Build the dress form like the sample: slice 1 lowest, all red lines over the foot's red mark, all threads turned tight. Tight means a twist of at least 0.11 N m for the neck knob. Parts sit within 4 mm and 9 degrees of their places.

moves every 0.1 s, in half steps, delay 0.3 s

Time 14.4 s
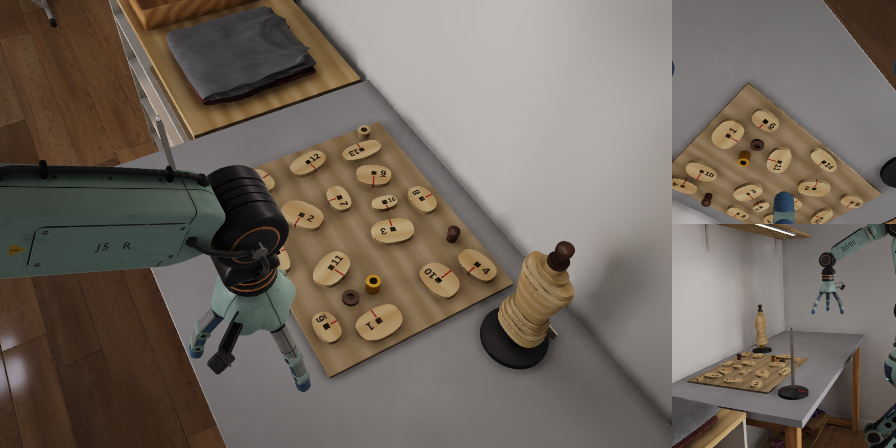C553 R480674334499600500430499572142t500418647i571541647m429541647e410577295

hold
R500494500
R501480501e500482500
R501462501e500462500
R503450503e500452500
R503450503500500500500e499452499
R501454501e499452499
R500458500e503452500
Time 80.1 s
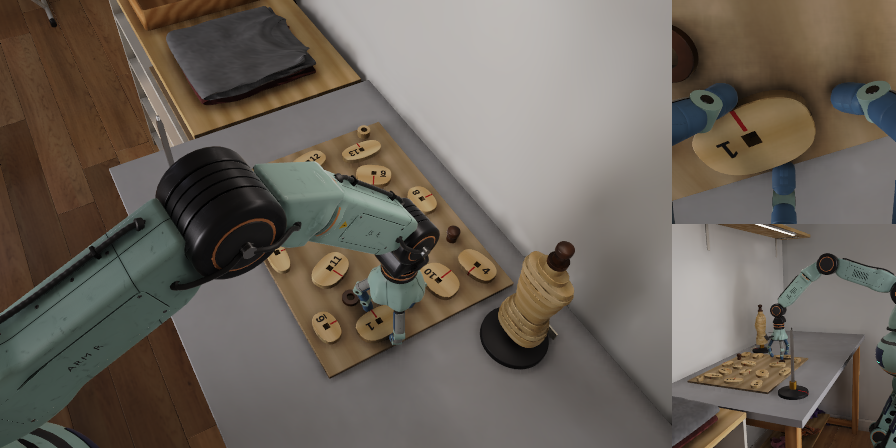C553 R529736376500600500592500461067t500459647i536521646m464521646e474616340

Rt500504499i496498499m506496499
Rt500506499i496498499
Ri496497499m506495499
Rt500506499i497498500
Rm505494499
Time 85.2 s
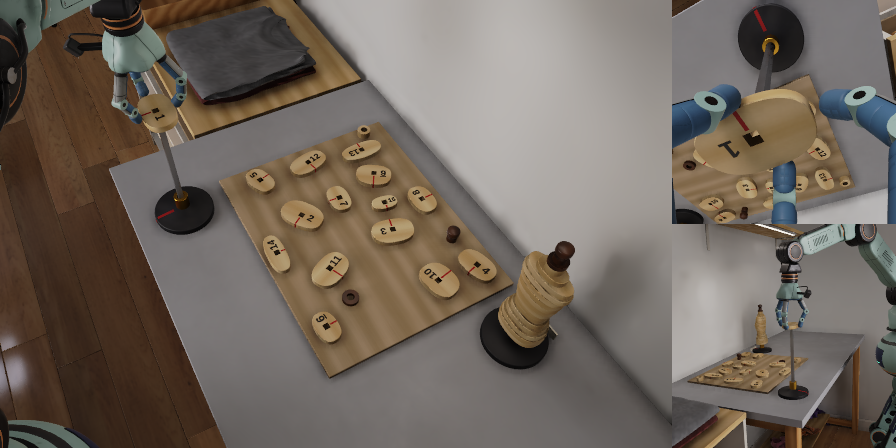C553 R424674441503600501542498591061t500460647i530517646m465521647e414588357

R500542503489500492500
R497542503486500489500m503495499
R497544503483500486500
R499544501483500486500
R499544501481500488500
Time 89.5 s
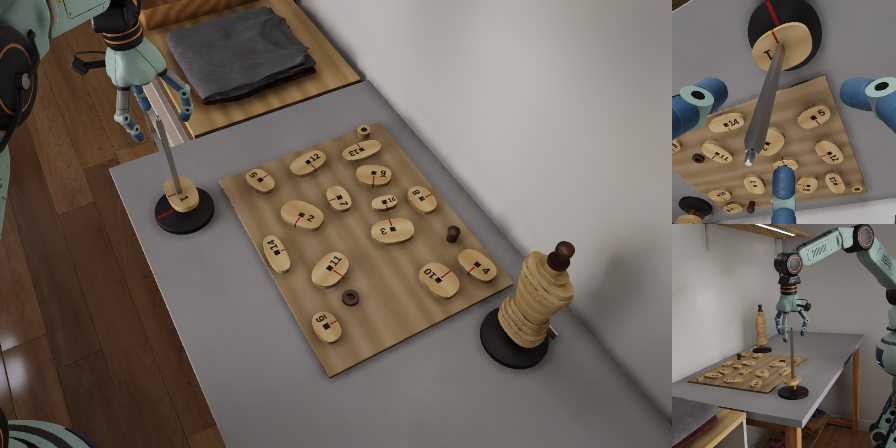C553 R424676441506600496541501591082t500451647i542524647m457524647e413589358

R595508491499484501500i498499500m503499500
R600542491500482500500t500503500i496498500m504498500
R595558491500482500500t500501500i500500501m500500501
R583572492499482499500
R573582493499482499500i501500500m499500500
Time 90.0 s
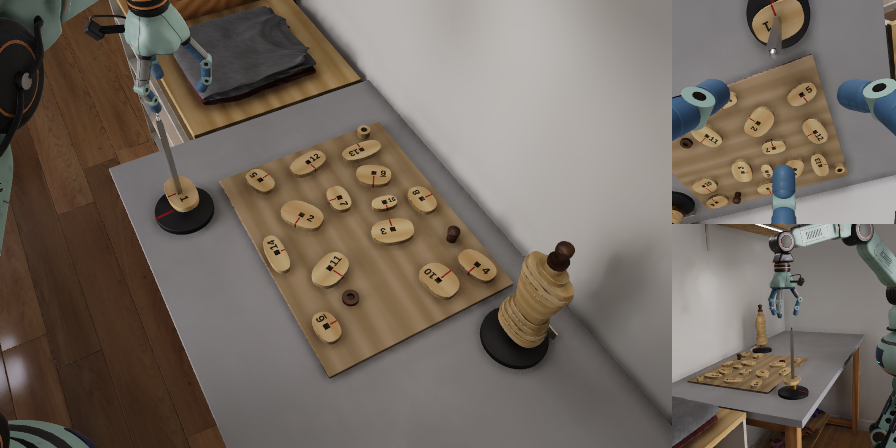C553 R440665439500600500532500595077t500454646i540523646m460523646e422588356

R565590493501482499500
R559596493501482499500
R554596493499484499500
R554596496499484499500
R554594496501482499500
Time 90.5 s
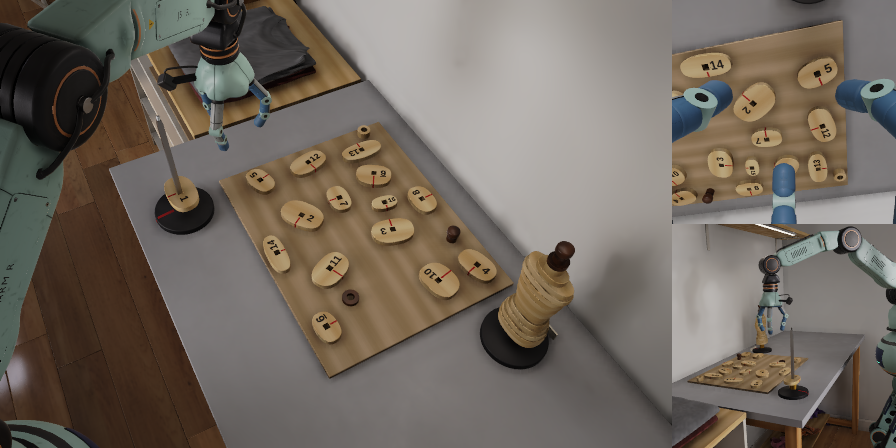C553 R461687437500600500516500599076t500454646i540523647m460523647e433598360

R552594495501482499500
R549584495501486499500
R541572495500488500500
R528550497500492500500
R516532498501494499500
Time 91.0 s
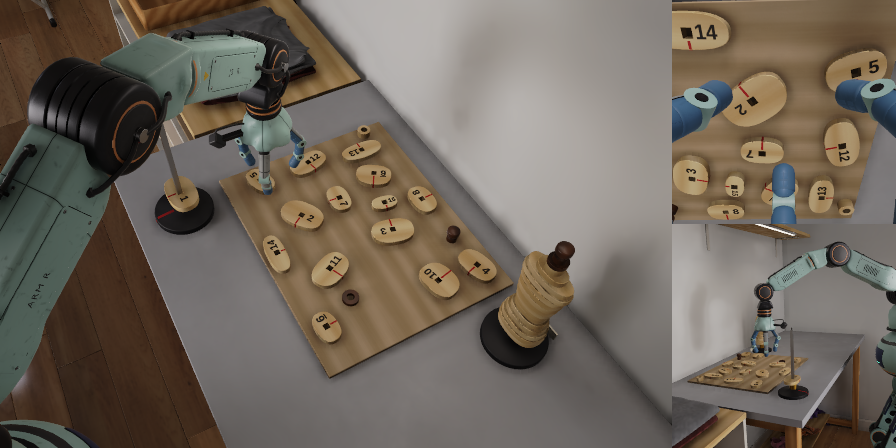C553 R477715435500600500498500600076t500454646i540523647m460523647e442613365

R507514498
hold
hold
hold
R500506503
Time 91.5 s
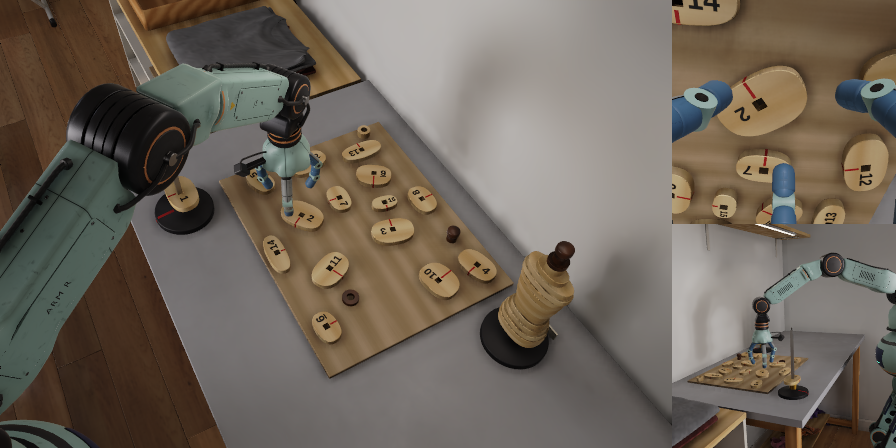C553 R481722435500600500494500600076t500454646i540523647m460523647e445619366

R501516504
R504532504
R504542504
R503546503
R500540503
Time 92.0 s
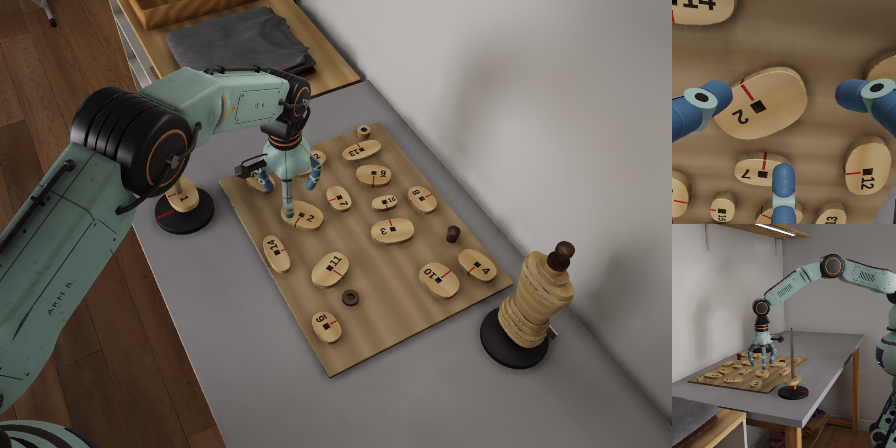C553 R482726435500600500494500600076t500454646i540523647m460523647e445622367

R500530503500502500500
R500520500
R500510500500500500500
hold
hold
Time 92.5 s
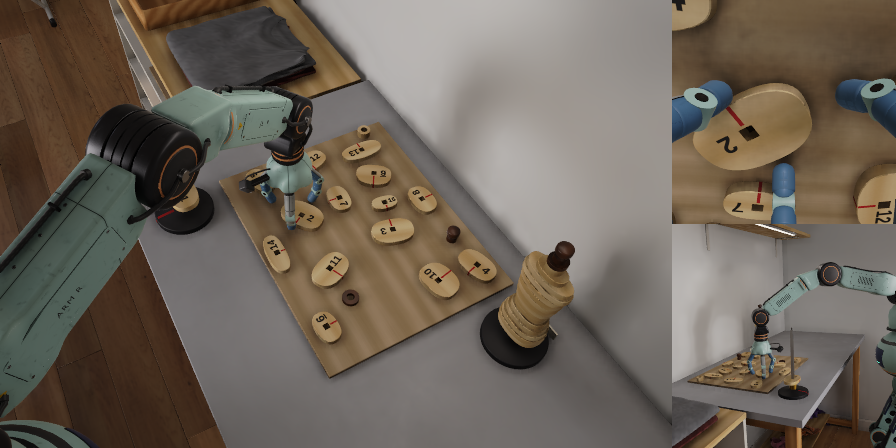C553 R482735436500600500495500600076t500454646i540523647m460523647e446629369

Rt500505500i495498500m504498500
hold
Rt500505500m504498500
Rt500505500i496497500m504498500
Rt500501500i499499500m501499500
Rt500504499i495497499m506496499
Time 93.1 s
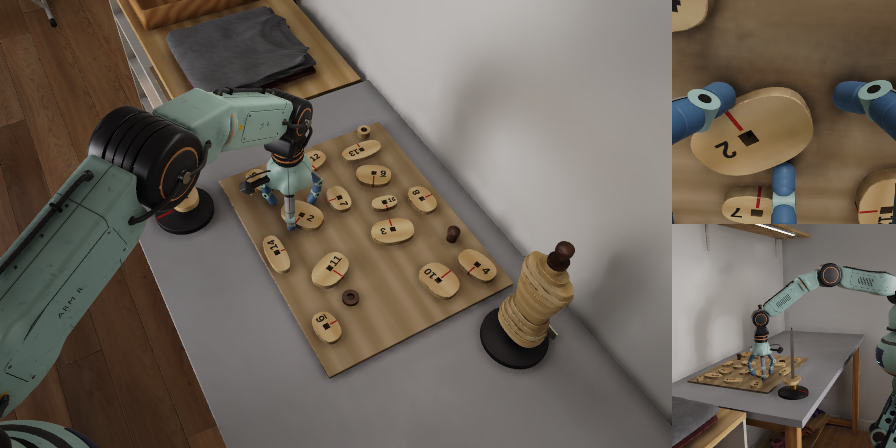C553 R482736436500600500494500600069t500458647i536521647m463521647e446629369

hold
Rt500505499i494497499m507495499
Rt500505499
Rm505494499
hold
R500498500
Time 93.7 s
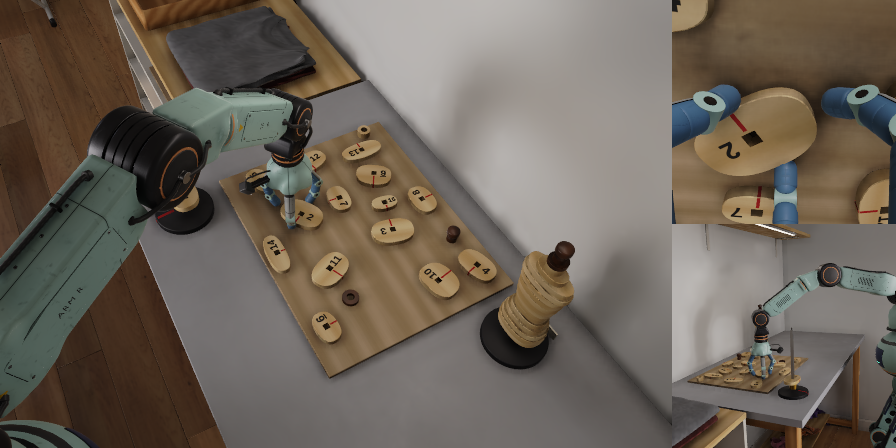C553 R482736436500600500494500600061t500460646i530517646m466522647e446629369

R500490500
R500478500
R500458500m504493499
R499436499
R492418500500502500500
